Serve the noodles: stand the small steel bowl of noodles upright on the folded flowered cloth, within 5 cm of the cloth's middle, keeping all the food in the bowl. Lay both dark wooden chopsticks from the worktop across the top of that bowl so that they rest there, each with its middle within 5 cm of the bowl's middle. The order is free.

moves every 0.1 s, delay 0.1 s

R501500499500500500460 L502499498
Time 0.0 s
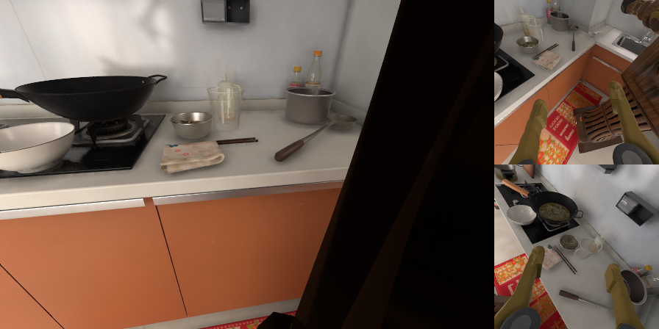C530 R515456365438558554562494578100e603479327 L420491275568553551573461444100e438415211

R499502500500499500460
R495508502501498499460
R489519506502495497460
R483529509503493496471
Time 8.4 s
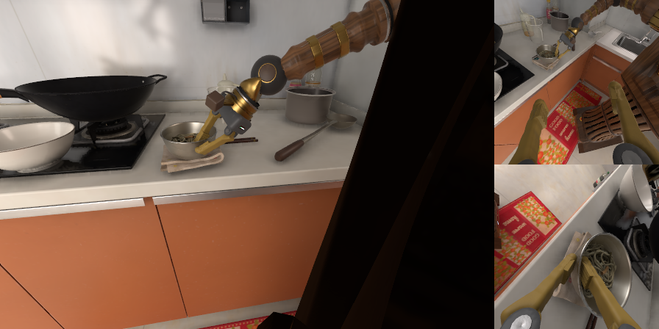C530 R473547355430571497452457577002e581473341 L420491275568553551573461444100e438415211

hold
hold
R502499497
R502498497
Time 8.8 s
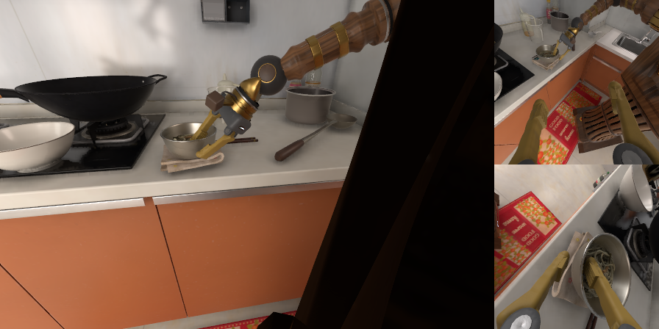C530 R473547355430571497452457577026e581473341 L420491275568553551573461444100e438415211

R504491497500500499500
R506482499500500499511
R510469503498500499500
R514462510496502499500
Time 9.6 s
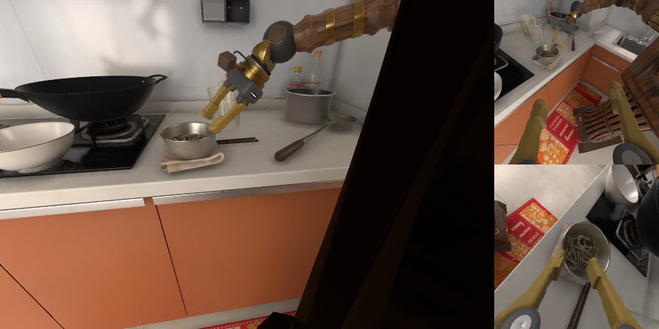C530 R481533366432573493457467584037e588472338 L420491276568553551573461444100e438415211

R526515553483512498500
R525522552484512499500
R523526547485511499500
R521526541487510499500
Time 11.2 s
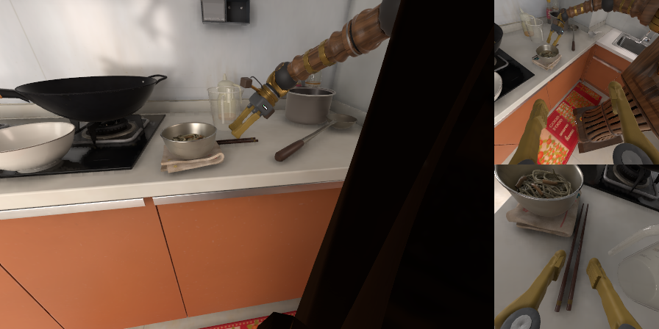C530 R490554396431571484478500597037e568481345 L421491275568553551573461444100e438415211

R496516496e475521501
R498512497
hold
R500507498500500500490
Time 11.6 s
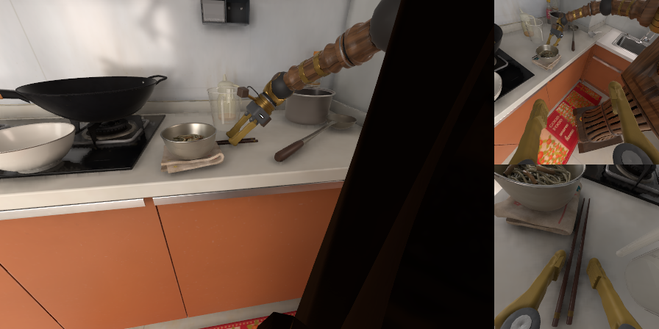C530 R489558396431571485478500598037e566485345 L421491275568553551573461444100e437415211

R500507498500500499490
R500507497500500499490
R500507498501500499490
R500507498500500499490
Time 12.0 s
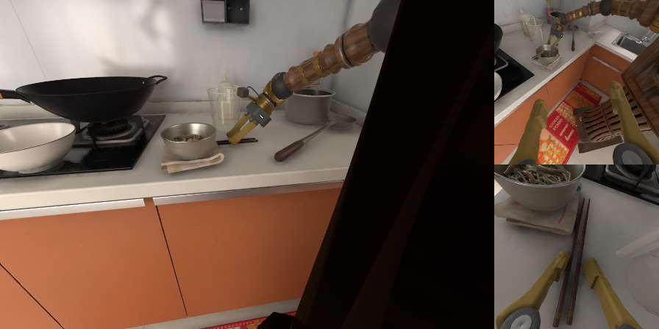C530 R489558396431571484478500598020e566485345 L420491275568553551573461444100e437415212

R500506498500500500490
R500506499500500500491
R500506498501500499493
hold
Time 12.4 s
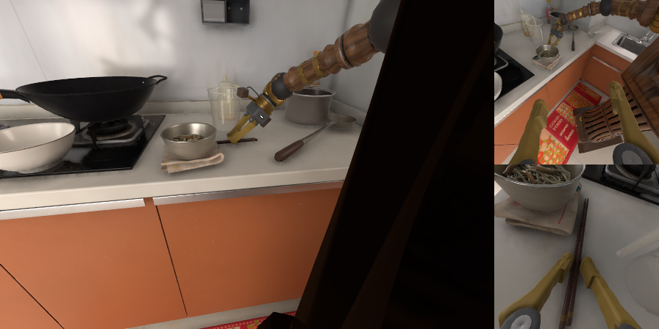C530 R489558396431570485478500598013e566485345 L420491275568553551573461444100e437415212

hold
R501502498
R501494498e486508502
R500482498
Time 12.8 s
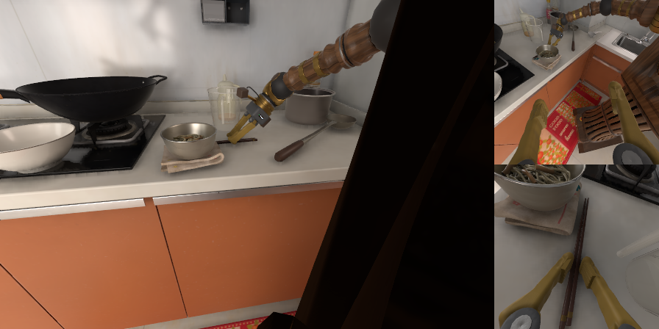C530 R489558396431571485478500598013e567485345 L420491276568553551573461444100e438415212

R500467498
R501456498
R501452498
R502456498
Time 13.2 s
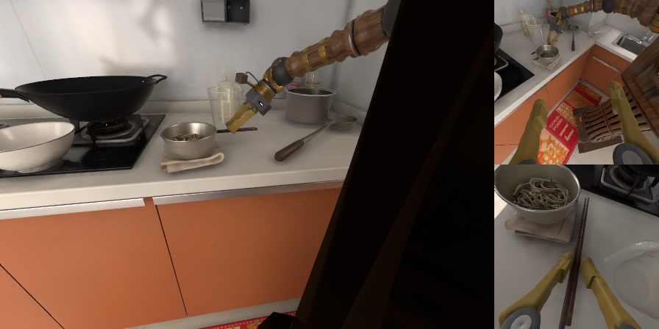C530 R488545396432572485478499598013e572480344 L420491276568553551573461444100e438415211

R502464498
R501476498
R501487499
hold
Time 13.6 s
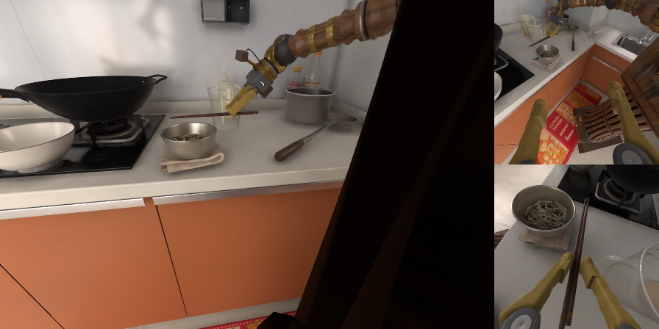C530 R488535396432571485478499598013e574476344 L420491276568553551573461444100e438415211

hold
hold
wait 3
R502500497
hold
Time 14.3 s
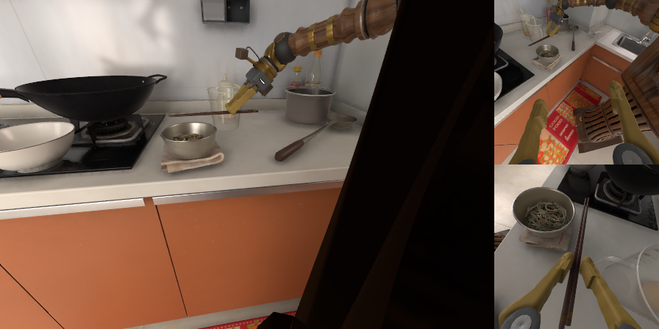C530 R488535396432571485478499598013e574476344 L420491275568553551573461444100e438415211

hold
R501499498
hold
hold
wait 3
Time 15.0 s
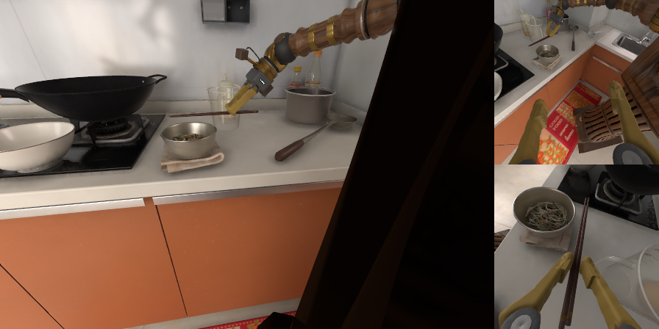C530 R489535396432571485478499598013e574476344 L420491275568553551573461444100e438415211

hold
hold
hold
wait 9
R498499491
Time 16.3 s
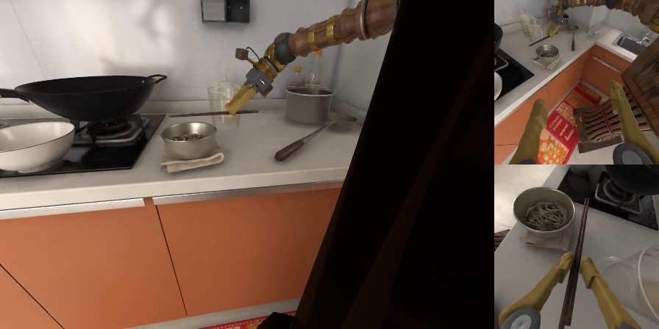C530 R489535395432571485478499598013e574476344 L420491275568553551573461444100e438415211

R493498483500500501500
R487497471
R482497463499499501500
R479497456
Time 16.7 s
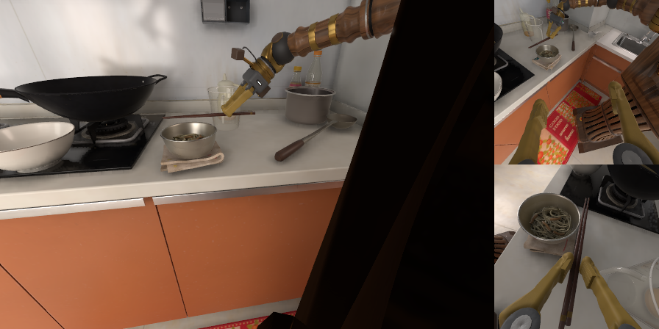C530 R485535389431571485478499598013e577476343 L420491275568553551573461444100e438415211

R477497454
R479499456
R481502461
R488507473
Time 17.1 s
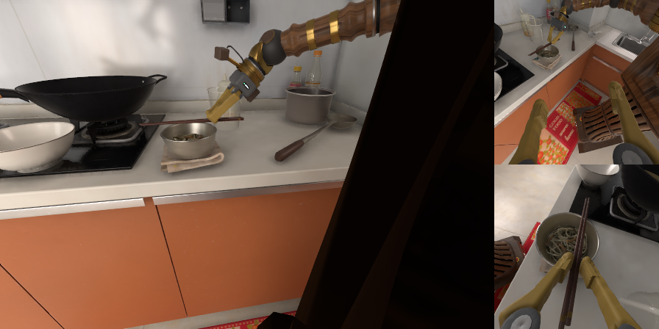C530 R476535373431571484477500597013e580475342 L420491275568553551573461444100e438415211

R494511485
R499509494
hold
hold
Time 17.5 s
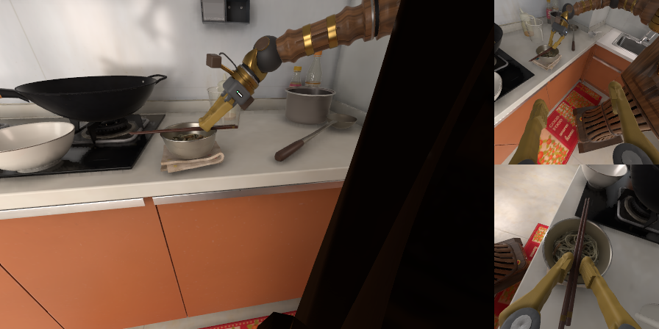C530 R474538369431570484477500597013e579475342 L420491276568553551573461444100e438415211

hold
hold
hold
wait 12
R501500499500500500514
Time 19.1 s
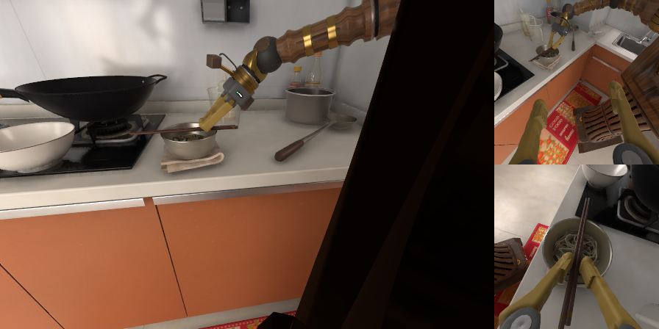C530 R474538369431570484477500597013e579475342 L420491275568553551573461444100e438415211

hold
hold
hold
R501498498
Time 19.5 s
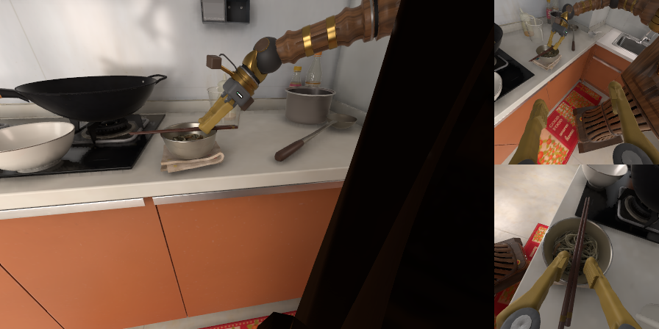C530 R474539369431570484477500597027e579475342 L420491275568553551573461444100e438415211

R501493498
R502485499500500500513
R506474500
R510463501
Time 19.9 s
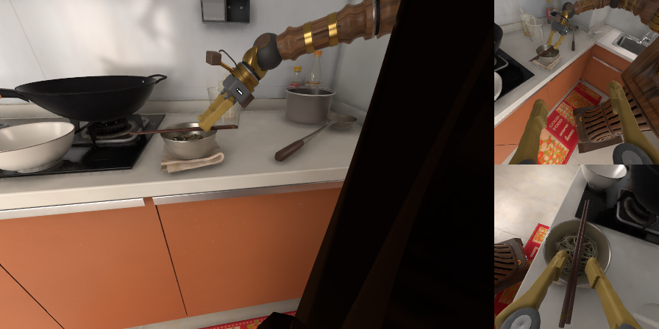C530 R475534369431570484477500597040e580474342 L420491275568553551573461444100e438415211

R519456503
R527452505
R531454506
R529458506
